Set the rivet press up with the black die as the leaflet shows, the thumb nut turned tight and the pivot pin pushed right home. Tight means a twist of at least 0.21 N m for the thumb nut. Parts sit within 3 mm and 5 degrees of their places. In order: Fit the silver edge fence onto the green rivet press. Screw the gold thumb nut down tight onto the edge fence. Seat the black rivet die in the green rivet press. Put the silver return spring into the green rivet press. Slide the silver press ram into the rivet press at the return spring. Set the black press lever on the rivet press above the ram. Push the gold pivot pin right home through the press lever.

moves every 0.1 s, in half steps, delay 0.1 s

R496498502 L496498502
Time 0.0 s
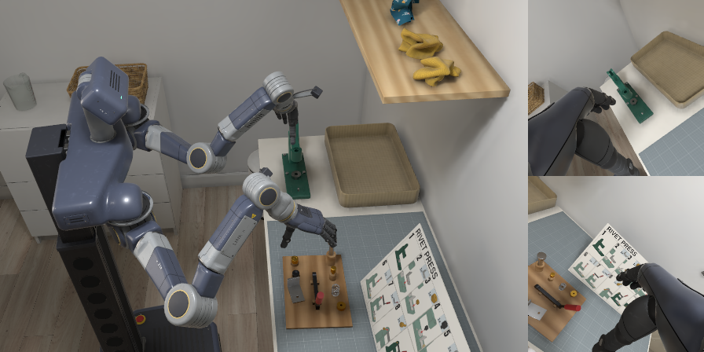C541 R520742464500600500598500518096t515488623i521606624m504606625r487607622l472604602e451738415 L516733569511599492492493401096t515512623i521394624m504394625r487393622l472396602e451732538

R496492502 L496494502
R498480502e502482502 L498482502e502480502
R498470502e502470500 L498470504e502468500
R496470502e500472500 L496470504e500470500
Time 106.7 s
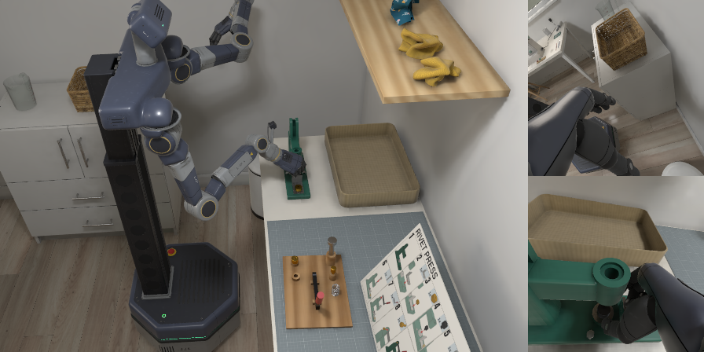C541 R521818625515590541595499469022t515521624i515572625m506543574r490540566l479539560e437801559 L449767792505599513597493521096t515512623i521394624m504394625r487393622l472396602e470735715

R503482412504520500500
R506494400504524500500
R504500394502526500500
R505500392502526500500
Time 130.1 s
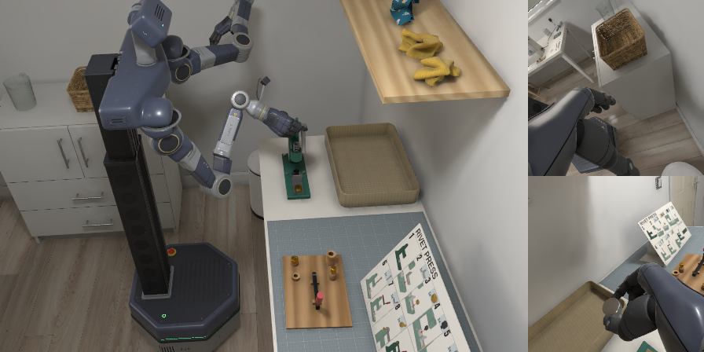C541 R525763622573558536548493413014t514526624i515565625m507545563r490543556l478541551e450793581 L449767792505599513597493521096t515512623i521394624m504394625r487393622l472396602e470735715

R479492551512488505500
R484502533510492503500
R491504515
R496500504500498500500
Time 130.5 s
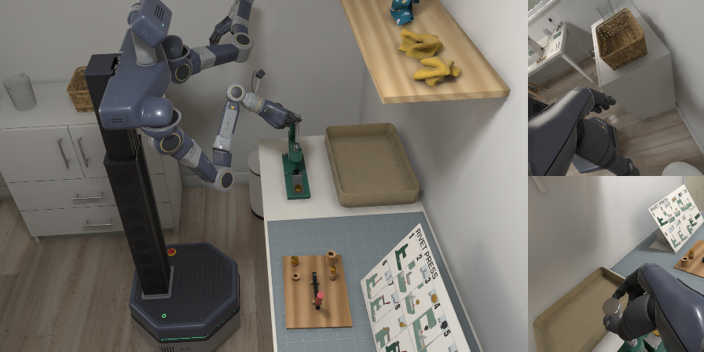C541 R522762631569557544554500416014t514526624i515565625m507545563r490543556l478541551e451792584 L449767792505599513597493521096t515512623i521394624m504394625r487393622l472396602e470735715

R498496498500498500500
hold
hold
R498504496
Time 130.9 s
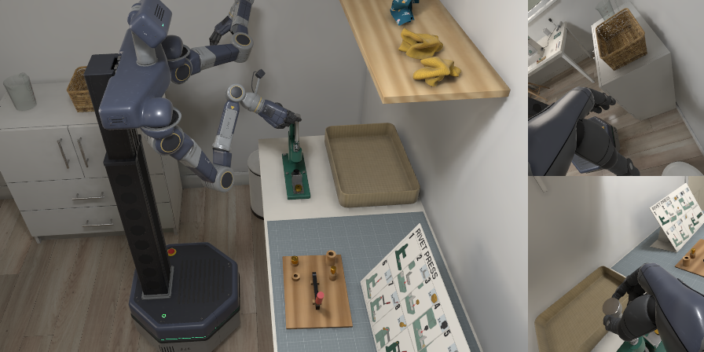C541 R522762631569557545554500416014t514526624i515565625m507545563r490543556l478541551e451792584 L449767792505599513597493521096t515512623i521394624m504394625r487393622l472396602e470735715

R498508496
R496510496
R496508496
R498508498t504521494
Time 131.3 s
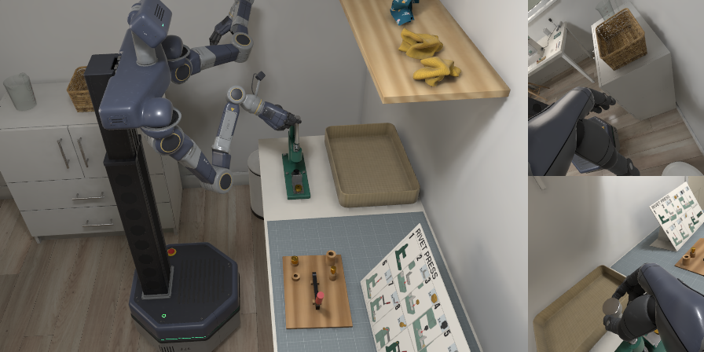C541 R522765631569557545554500416014t514526624i515565625m507545563r490543556l478541551e449793583 L449767792505599513597493521096t515512623i521394624m504394625r487393622l472396602e470735715

R498508498
R498510498
R498510498
R496508498
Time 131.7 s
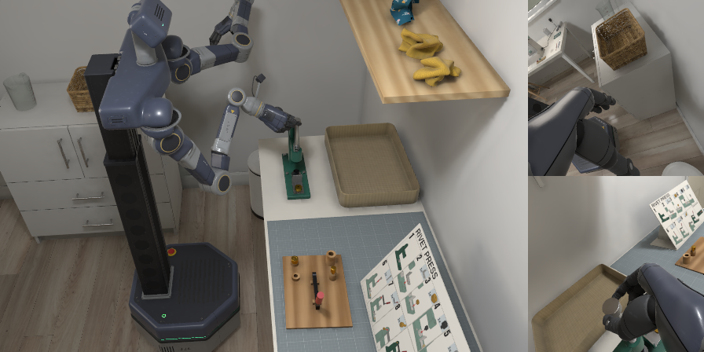C541 R522767631569557545554500416014t515526624i515565625m507545563r490543556l478541551e448794582 L449767792505599513597493521096t515512623i521394624m504394625r487393622l472396602e470735715

R496508498
R496510498
R498510496
R498508496
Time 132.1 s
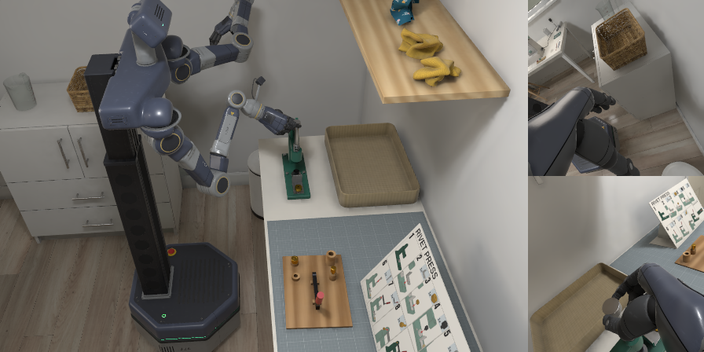C541 R522770631569557545554500416014t515526624i515565625m507545563r490543556l478541551e446795581 L449767792505599513597493521096t515512623i521394624m504394625r487393622l472396602e470735715

R498508498
R498510498
R496510498
R496510498
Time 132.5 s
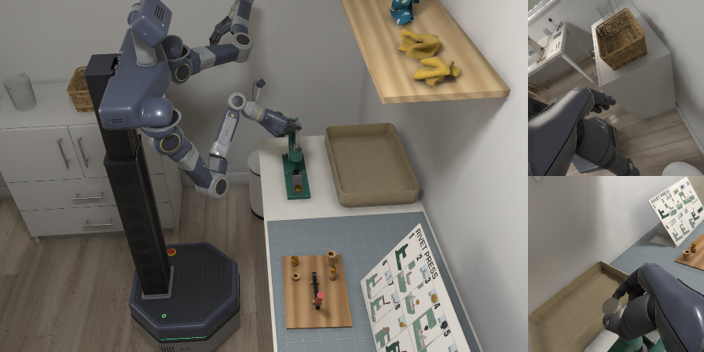C541 R522772631569557545554500416014t515526624i515565625m507545563r490543556l478541551e445796580 L449767792505599513597493521096t515512623i521394624m504394625r487393622l472396602e470735715

R498508498
R498508496
R498508496
R496508498
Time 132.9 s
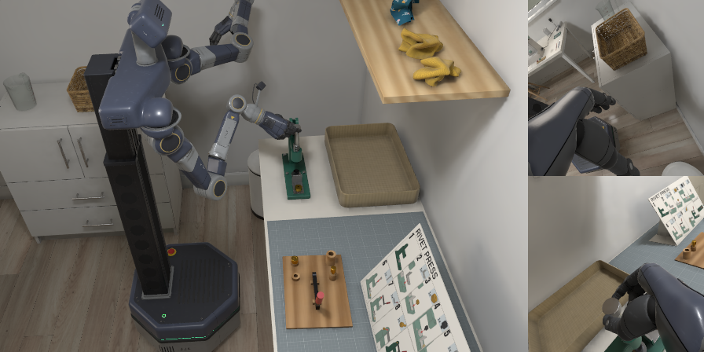C541 R522775631569557545554500416014t515526624i515565625m507545563r490543556l478541551e444797579 L449767792505599513597493521096t515512623i521394624m504394625r487393622l472396602e470735715

R496504498
hold
R498498498
Rt502521494
R498500498
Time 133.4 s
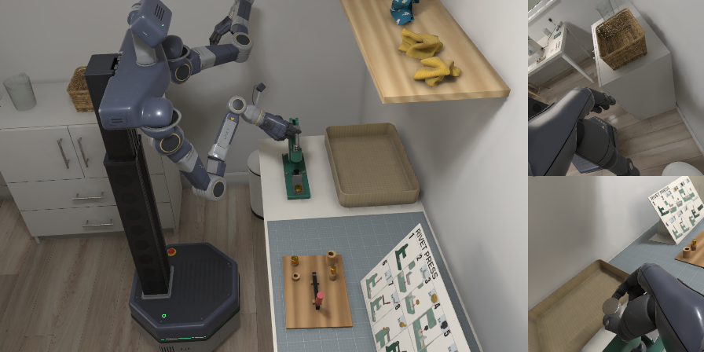C541 R522776631569557545554500416014t515526624i515565625m507545563r490543556l478541551e443797578 L449767792505599513597493521096t515512623i521394624m504394625r487393622l472396602e470735715

R498514498
R498532496
R496544496
R496546498500500502500
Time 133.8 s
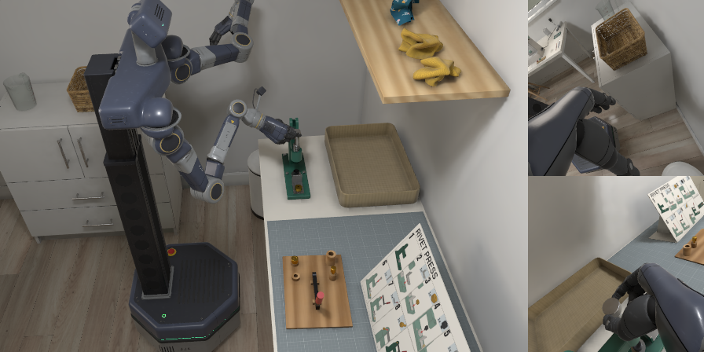C541 R522782631569557545554500416014t515527624i515565625m507545563r490543556l478541551e440799576 L449767792505599513597493521096t515512623i521394624m504394625r487393622l472396602e470735715

R498540498
R498530498
R496522498
R496514498
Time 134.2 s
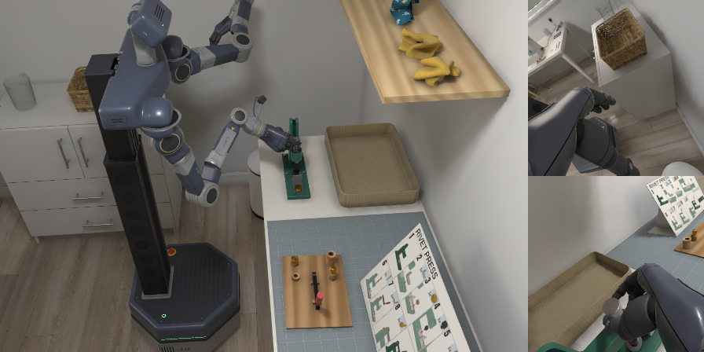C541 R522790631568558544554500416014t515527624i515565625m507545563r490543556l478541551e437800574 L449767792505599513597493521096t515512623i521394624m504394625r487393622l472396602e470735715

hold
R498500498
hold
hold
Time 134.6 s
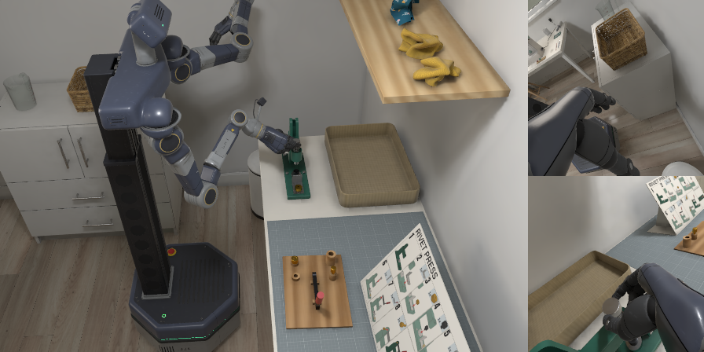C541 R522791631568558544554500416014t515527624i515565625m507545563r490543556l478541551e436801573 L449767792505599513597493521096t515512623i521394624m504394625r487393622l472396602e470735715

R498500498t501520494i503484495
Rt501515497i502490498m500499504
Rt500498501i500508502m499498523r500499501
R498500498t500476502i504527502m498521552r500498503l500499501
Rt499465500i505530500m498550556r500499505l501498505
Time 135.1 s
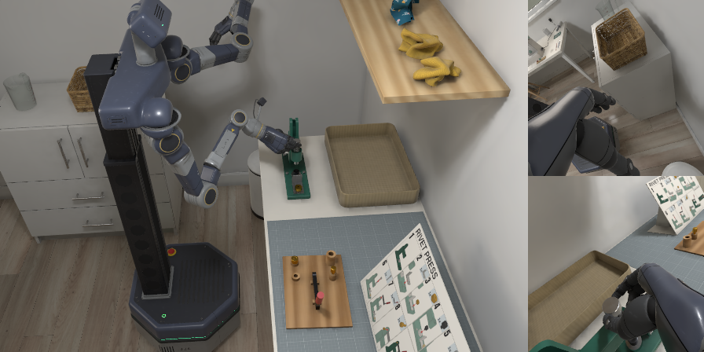C541 R522791631568558545554500416015t515526625i515571627m506541578r490543556l478541551e436801573 L449767792505599513597493521096t515512623i521394624m504394625r487393622l472396602e470735715

Rt500470498i507527497m500560535r500499505l501497505
Rt500481496i505515496m501546513l501499506
Rm502521500r500500502l500500504
Rm501507499r500500502
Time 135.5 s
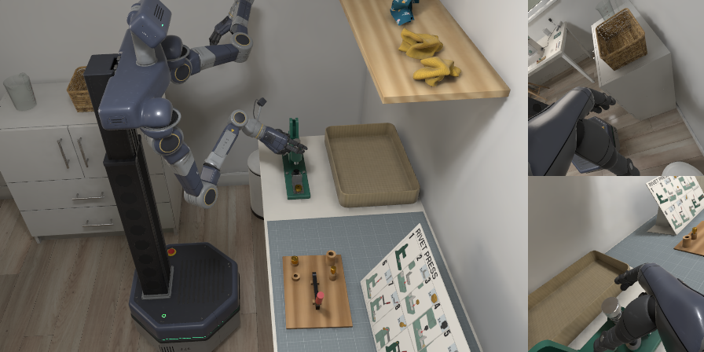C541 R522791631568558544554500416096t515490624i523601626m505603626r490541562l479539557e436801573 L449767792505599513597493521096t515512623i521394624m504394625r487393622l472396602e470735715

Rr500500502
R496496496t500508501i501499500m500496500r500499503l500500501
R492488494t500517501i501491499m500488500
R487476491i501492499m500488500
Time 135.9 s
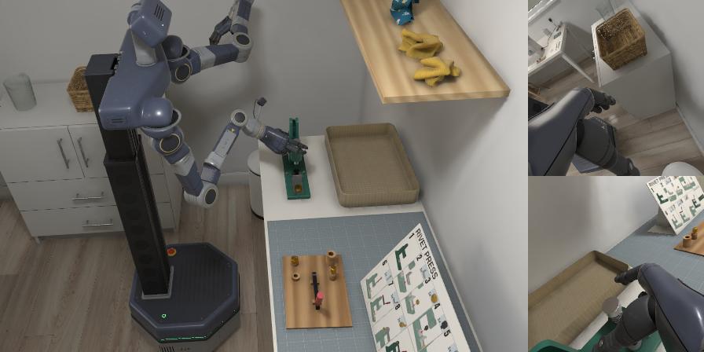C541 R521790631568558544554500416094t515493624i523599626m506604625r490541565l478539559e436801573 L449767792505599513597493521096t515512623i521394624m504394625r487393622l472396602e470735715

R479462487t500512500i500494498m500488500
R477456477498498500500t500514500i500491499m500488500
R487474447490492503500t500515500i500487500m500488500
R499498418481488509500t500514500i500487500m500488500
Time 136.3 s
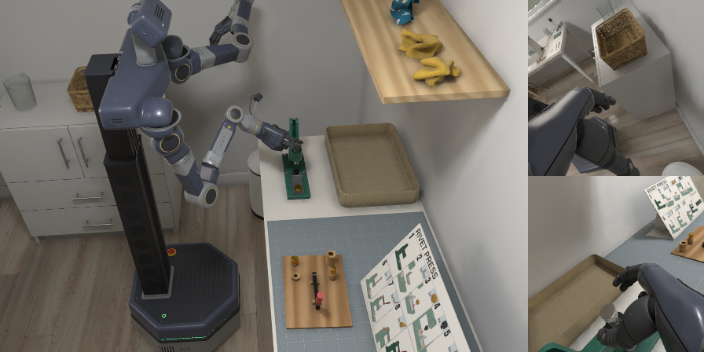C541 R518783627567559545556499417060t515512624i524587625m506587625r490540566l478539560e435801572 L449767792505599513597493521096t515512623i521394624m504394625r487393622l472396602e470735715

R506512402477484511500t500510500i500487500m500488500
R510520396477484511500t500508500i500488500m500488500
R510524394477484511500t500507500i500489500m500488500
R510526396477482511500t500502499i500499500m500498499
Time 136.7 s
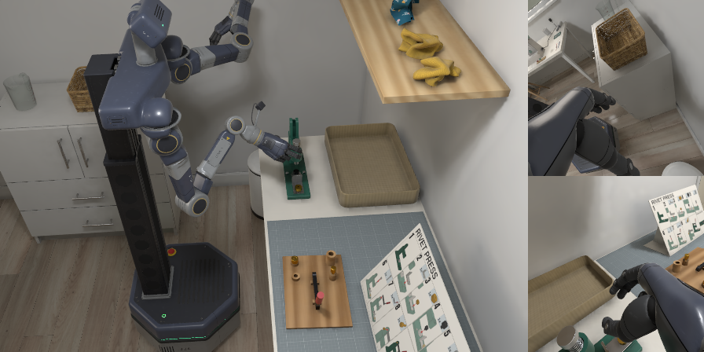C541 R519787605557571541565491425031t515525624i524570625m506571625r490540566l478539560e425804564 L449767792505599513597493521096t515512623i521394624m504394625r487393622l472396602e470735715

R510526398475482511500t500501500i500498500m500498500
R510526396475484511500t500502500i500498500m500498500
R510526396475484513500t501510498i499493499m500493499r500500498l501500498
R510526396473484512500t500501500i500499500m500499500r500500501l501500500
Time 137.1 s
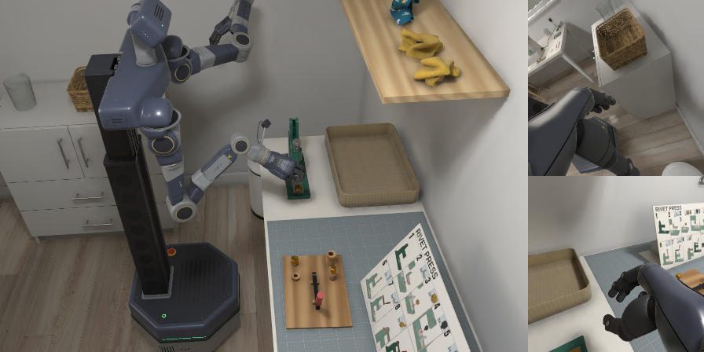C541 R521793583545583534576485437023t515528624i524566625m506567625r490540566l478539560e419804563 L449767792505599513597493521096t515512623i521394624m504394625r487393622l472396602e470734715

R510526398471482512500t500506498i500497499m500497499r500500499l500500499
R508526398471482512500t499496501i500502501m500501501r500500501l500500501
R508526398471484512500
R508526398471484512500
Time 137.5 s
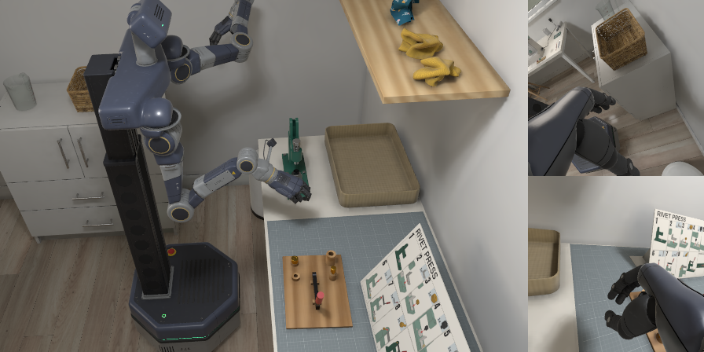C541 R523799560533592521585481451018t515531623i523565625m506565625r490540565l479539559e421804563 L449767792505599513597493521096t515512623i521394624m504394625r487393622l472396602e470734715

R510526398471482514500
R510526398473482514500
R508526398473482512500e530494476
R508526398471482510500
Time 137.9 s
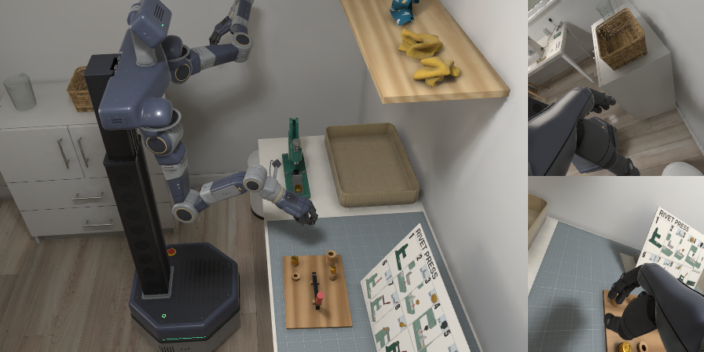C541 R526805537521598505593482467022t515529624i523566626m506565625r490540566l479539560e429803559 L449767792505599513597493521096t515512623i521394624m504394625r487393622l472396602e470734715

R508526396471484510500
R510526398473484510500
R510528400473482510500
R510528400473482510500
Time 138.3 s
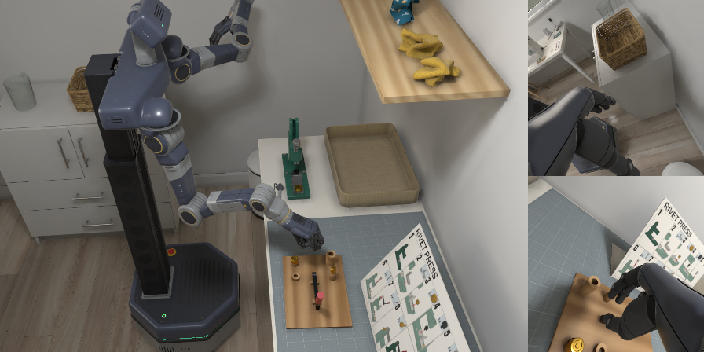C541 R528812514513598486597485483022t515529624i523566626m506565625r490540566l479539560e435801553 L449767792505599513597493521096t515512623i521394624m504394625r487393622l472396602e470734715

R510528408473484508500
R507526420478486507500
R504526442482488505500
R502522462486492503500
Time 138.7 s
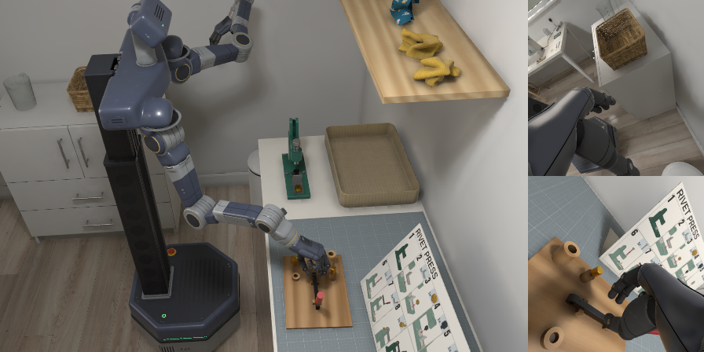C541 R530818495509595471599490498022t515529624i523566626m506565625r490540566l479539560e439798547 L449767792505599513597493521096t515512623i521394624m504394625r487393622l472396602e470734715

R501512480492496502500
hold
hold
hold
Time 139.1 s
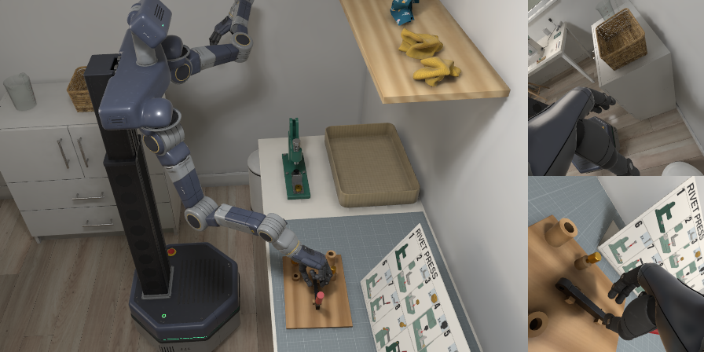C541 R530820491509594466600491501022t515529624i523566626m506565625r490540566l479539560e440798546 L449767792505599513597493521096t515512623i521394624m504394625r487393622l472396602e470734715

R498518496
R500534492
R500538492
R500532492500502500500
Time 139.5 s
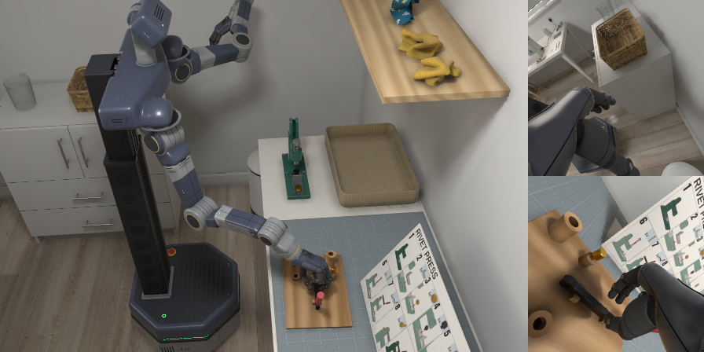C541 R531826490509594466600491501022t515529624i523566626m506565625r490540566l479539560e439798547 L449767792505599513597493521096t515512623i521394624m504394625r487393622l472396602e470734715

R498528492
R498524494500500500500
R498516496
hold
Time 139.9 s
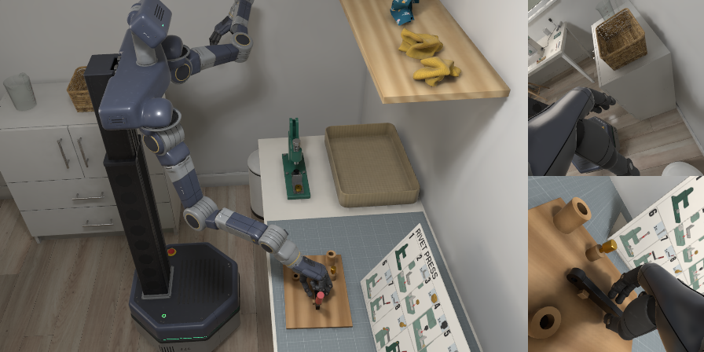C541 R531831489508594466600492500022t515529624i523566626m506565625r490540566l479539560e439798547 L449767792505599513597493521096t515512623i521394624m504394625r487393622l472396602e470734715

hold
R498498500
Rt500504501i500495500m500496500
Ri500494500m500495500
Rt500505500i500494500m500495500
Rt500506500i500494500m500495500
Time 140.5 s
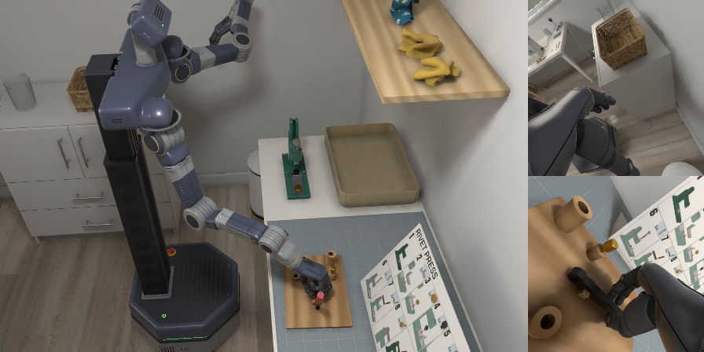C541 R531831489508594466600492500014t515532625i523561626m506561626r490540566l479539560e439798547 L449767792505599513597493521096t515512623i521394624m504394625r487393622l472396602e470734715

Rt500506500i500493500m500499500
Rt500506499i500499499
Rt501507497i499495498m500496498
Rt501512495i498492497m500492497r500500497l500500498
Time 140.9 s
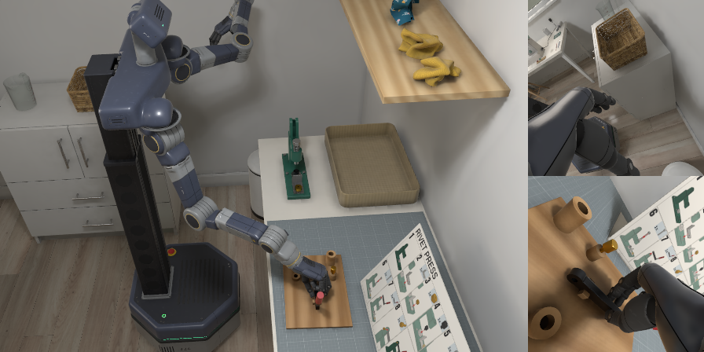C541 R531831489508594466600492500009t515536625i524559626m506560626r490540566l479539560e439798547 L449767792505599513597493521096t515512623i521394624m504394625r487393622l472396602e470734715

Rt502517494i498488496m499490496l501500497
Rt502517494m499491496r500500497
Rr500500497l501501497
Ri498490496r500500497
Rr500500497l500500498
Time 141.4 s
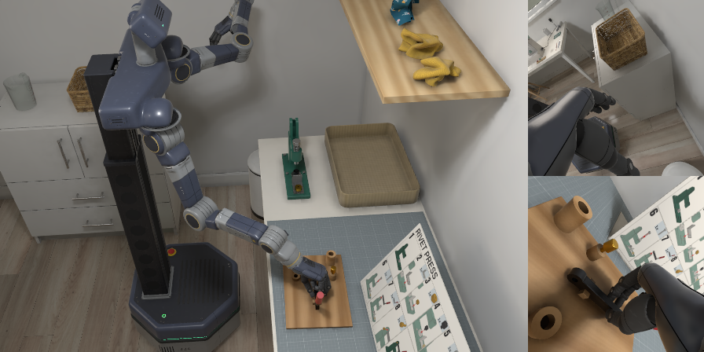C541 R531831489508594466600492500007t515536624i524557626m506558625r490540561l479540556e439798547 L449767792505599513597493521096t515512623i521394624m504394625r487393622l472396602e470734715

R498496500r500500497l500500498
R498478500
R500456506r500501498l500501498
R504446532494500498500
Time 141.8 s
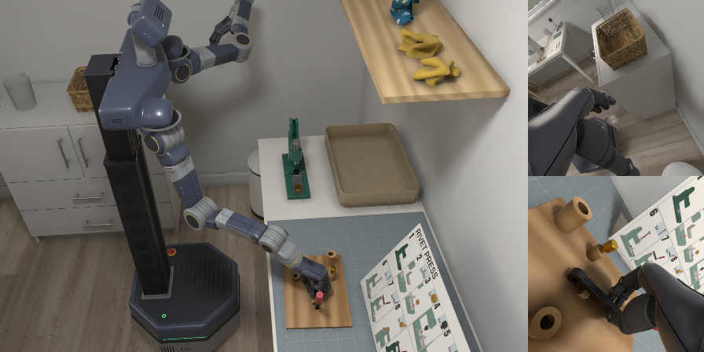C541 R531829489508594466600492500007t515536624i524557626m506558625r490540558l479540553e439798547 L449767791505599513597493521096t515512623i521394624m504394625r487393622l472396602e470734715

R506448562490500495500
R509452587490500495500r499501499l500501499
R510454597490500497500
R508458601490500497500
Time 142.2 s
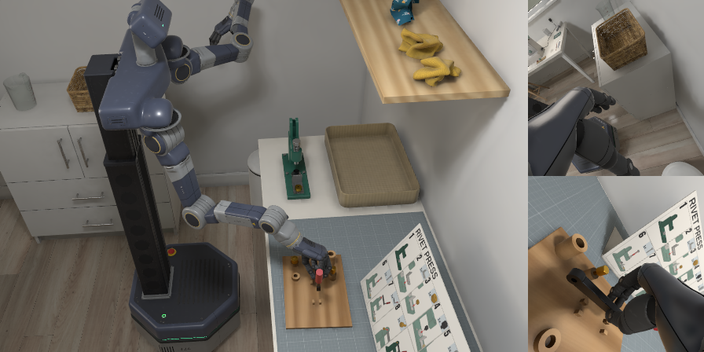C541 R533818504510591460599489501007t515536624i524557626m506558625r490541557l478541552e436800553 L449767792505599513597493521096t515512623i521394624m504394625r487393622l472396602e470734715

R508458599490500497500r500501499
R508460599490500497500
R508458599492502498500
R506458599494502500500
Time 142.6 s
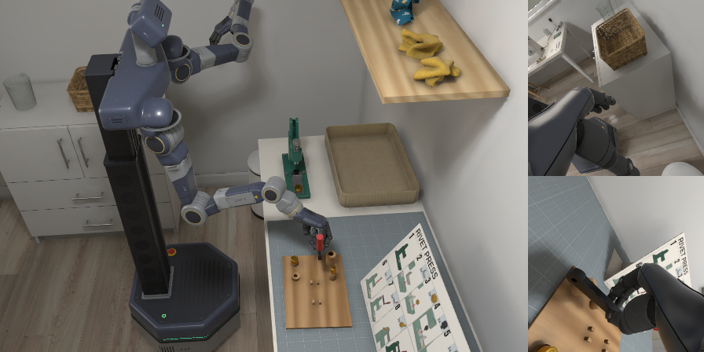C541 R535809526512587453599487502007t515536624i524557626m506558625r490542556l478541551e435801557 L449767792505599513597493521096t515512623i521394624m504394625r487393622l472396602e470734715

R506456599494500500500
R504458598496500500500
R502456598496500502500
R502456596
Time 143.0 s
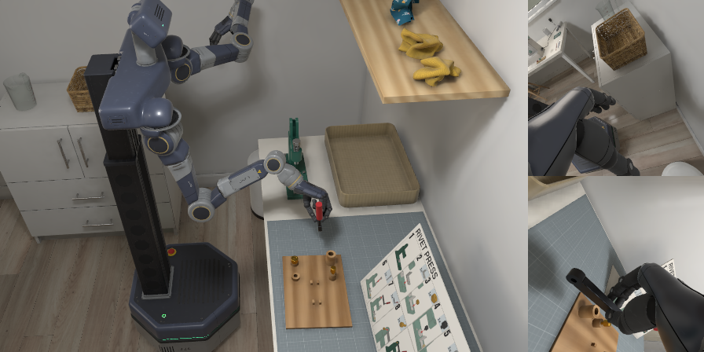C541 R537800548512585449599487502007t515536624i524557626m506558625r490542556l478541551e441799560 L449767792505599513597493521096t515512623i521394624m504394625r487393622l472396602e470734715

R502456596500498502500
R498456596502496502500
R496456598502494502500
R496458598504490504500
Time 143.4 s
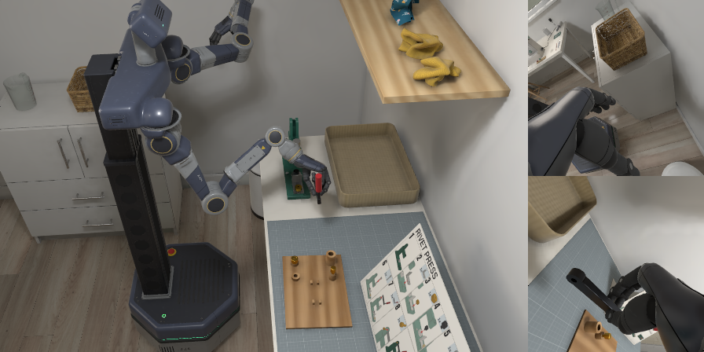C541 R537790570512585449599488504007t515536624i524557626m506558625r490542556l478541551e451795566 L449767792505599513597493521096t515512623i521394624m504394625r487393622l472396602e470734715

R494460598506486504500
R492460596508484504500
R488462597510480505500
R486466597512476505500
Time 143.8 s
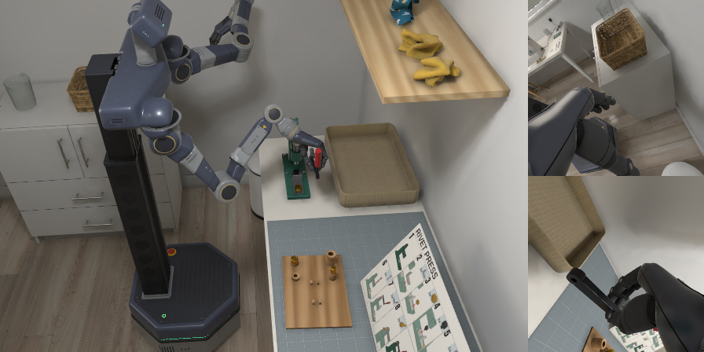C541 R536782592514588454599491514007t515536624i524557626m506558625r490542556l478541551e460789574 L449767792505599513597493521096t515512623i521394624m504394625r487393622l472396602e470734715

R484474599514474505500e520478527
R480484599514472503500
R478494597512474503500
R479508587510480503500
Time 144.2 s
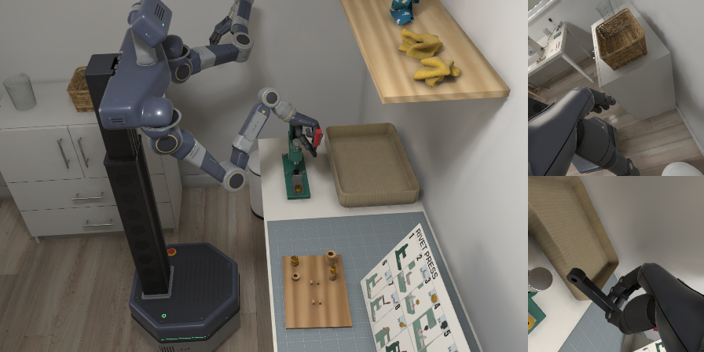C541 R533778615520592466594492533007t515536624i524557626m506558625r490542556l478541551e462785581 L449767792505599513597493521096t515512623i521394624m504394625r487393622l472396602e470734715

R482518573508486502500
R485520553504490500500
R488516533
R491508515502498500500
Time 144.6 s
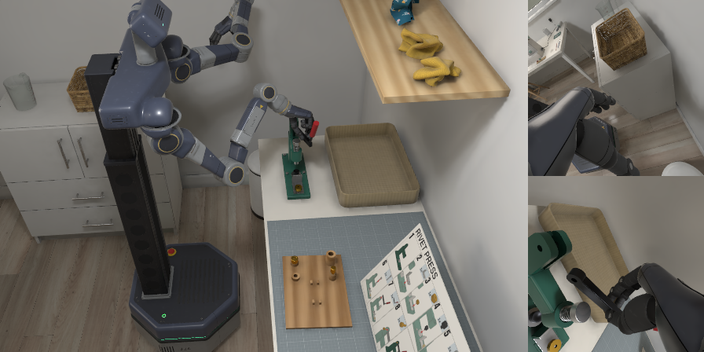C541 R530782630522593472591492542007t515536624i524557626m506558625r490542556l478541551e460785584 L449767792505599513597493521096t515512623i521394624m504394625r487393622l472396602e470734715

Rt501518493m500493497
hold
hold
hold
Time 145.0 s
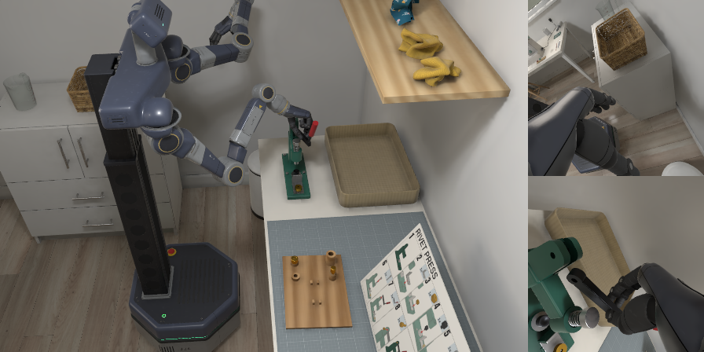C541 R529783632521594472590492542007t514536624i524557626m506558625r490542556l478541551e460785584 L449767792505599513597493521096t515512623i521394624m504394625r487393622l472396602e470734715

hold
R498496496
hold
hold
hold
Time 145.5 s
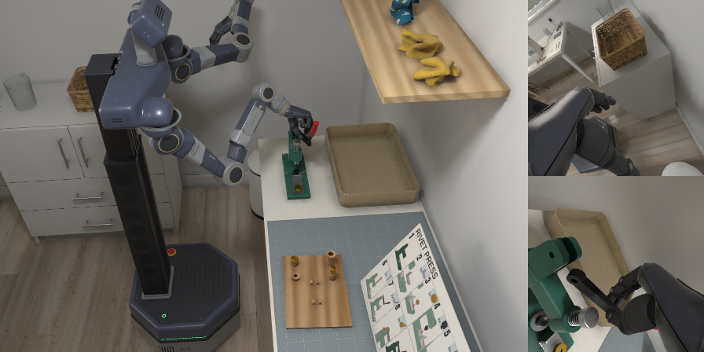C541 R529783631522594472590492542007t514536624i524557626m506558625r490542556l478541551e460786584 L449767792505599513597493521096t515512623i521394624m504394625r487393622l472396602e470734715

R498496508502502500500
R497496516502504500500
R497496516
R497498512
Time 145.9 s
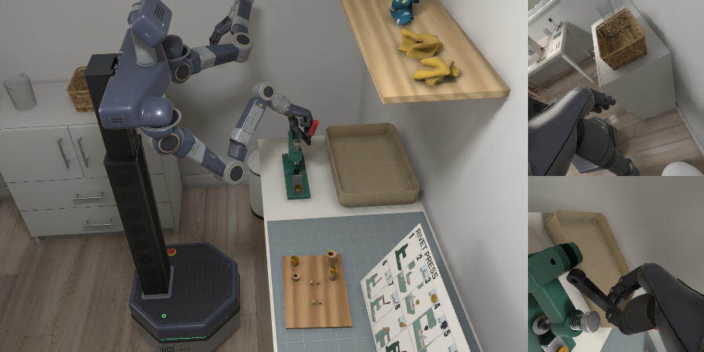C541 R529783634521594473591492540007t514536624i524557626m506558625r490542556l478541551e461784586 L449767792505599513597493521096t515512623i521394624m504394625r487393622l472396602e470734715

R504496504
R510496501
R508496498500502500500
R502498498500506500500
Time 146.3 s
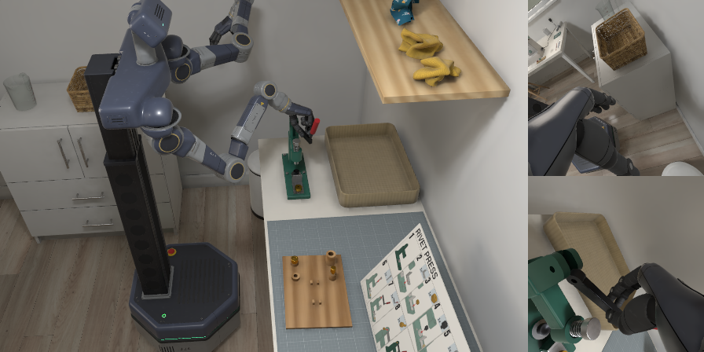C541 R531783635521594473591492540007t514536624i524557626m506558625r490542556l478541551e462783587 L449767792505599513597493521096t515512623i521394624m504394625r487393622l472396602e470734715

R492498498500514500500
R482496495500522500500
R476494495502528500500t503518494
R476496495500532500500
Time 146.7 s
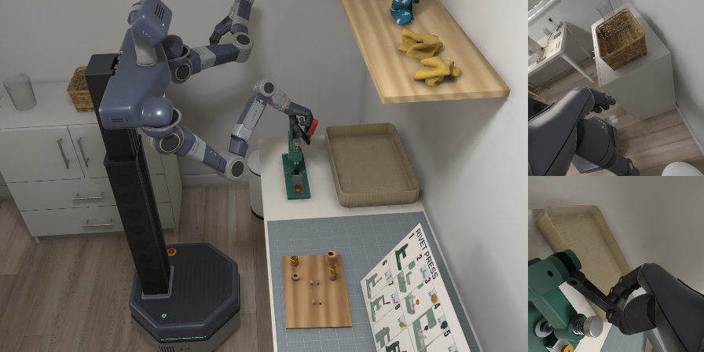C541 R528783634516594470596492525007t514536624i524557625m507559625r490542556l478541551e461782589 L449767792505599513597493521096t515512623i521394624m504394625r487393622l472396602e470734715

R476498499500530500500
R478498501500524500500
R482496503500518500500
R486496503500514500500
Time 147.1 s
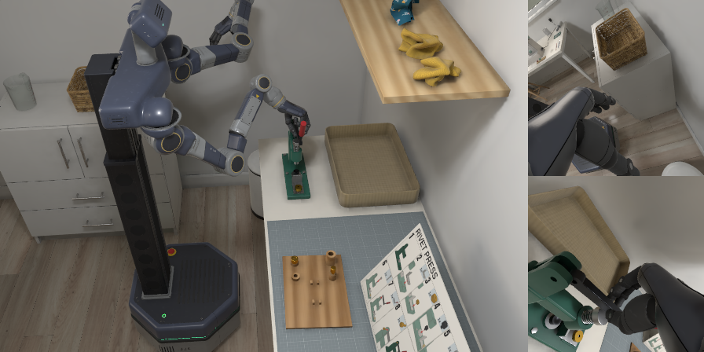C541 R524783635510594468599492506007t514536624i524557626m507559625r490542556l478541551e461781593 L449767792505599513597493521096t515512623i521394624m504394625r487393622l472396602e470734715

R490496501500508500500
hold
hold
hold
R496500508
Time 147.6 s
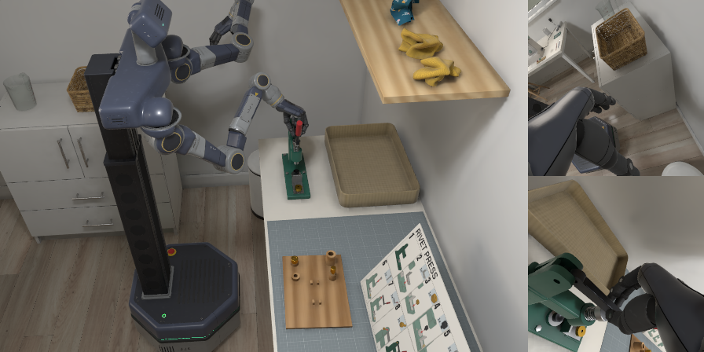C541 R523783635509594467600492503007t515536624i524557626m507559625r490542556l478541551e461780594 L449767792505599513597493521096t515512623i521394624m504394625r487393622l472396602e470734715

R495502516
R495502518
R497502512
R498500508
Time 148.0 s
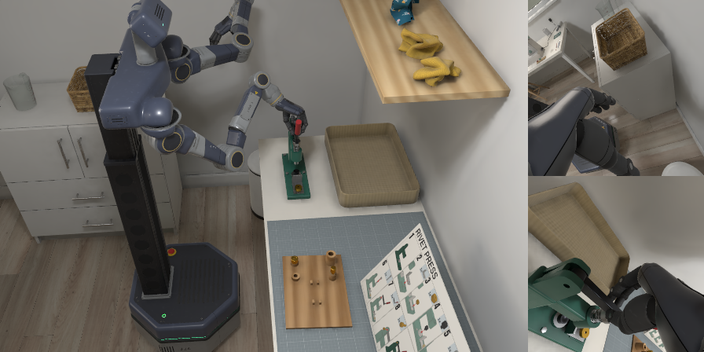C541 R522784639509594467600492503007t515536624i524557626m507559625r490542556l478541551e460779596 L449767792505599513597493521096t515512623i521394624m504394625r487393622l472396602e470734715

R498498506
hold
R496498504
hold
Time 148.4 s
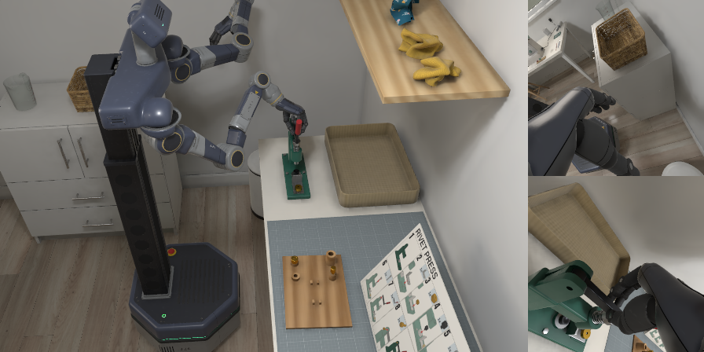C541 R522784639509594467600492502007t514536624i524557626m506559625r490542556l478541551e460779597 L449767792505599513597493521096t515512623i521394624m504394625r487393622l472396602e470734715

Rt504518493
R498496500500500500500
hold
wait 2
R496498500t503515495i499492497
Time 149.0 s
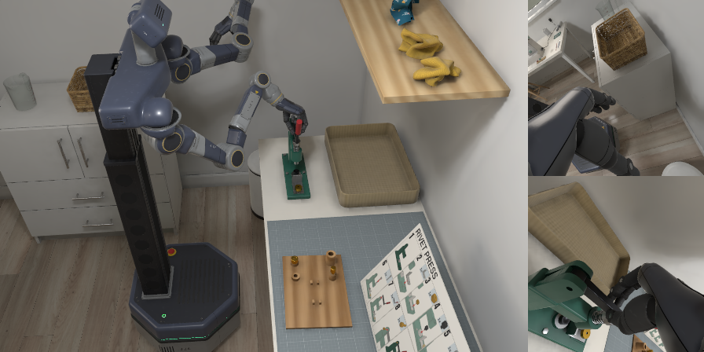C541 R523784639508594467600492502007t514536624i524557626m506559625r490542556l478541551e460779597 L449767792505599513597493521096t515512623i521394624m504394625r487393622l472396602e470734715

Rt501506498i499497499m500497499
Rt500499500i500501500m500501500
Rt500498500i500502500m500502500
Rt500497500i500503500m500503500
